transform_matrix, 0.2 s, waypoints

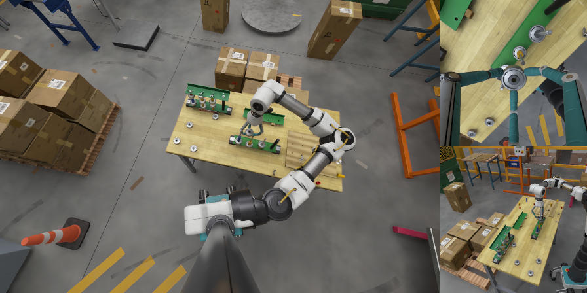R 428 -236 216, 1 1 -100, -98 22 -1, 42, tips 0 -27 199, 24 14 199, -23 14 199. Base. Camera 43 -17 1047, 36 -4 -93, -13 -99 0
matrix: -0.217 -0.976 0.007 0.428 -0.976 0.217 0.007 -0.236 -0.008 -0.005 -1.000 0.216; gripper: 0.042; thumb: 0.000 -0.027 0.199; index: 0.024 0.014 0.199; middle: -0.023 0.014 0.199
base: 0.000 0.000 0.000

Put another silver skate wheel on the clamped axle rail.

matrix: -0.218 -0.976 0.002 0.417 -0.976 0.218 0.003 -0.262 -0.003 -0.001 -1.000 0.214; gripper: 0.028; thumb: 0.000 -0.015 0.196; index: 0.007 0.004 0.194; middle: -0.007 0.004 0.194
base: 0.000 0.001 0.000
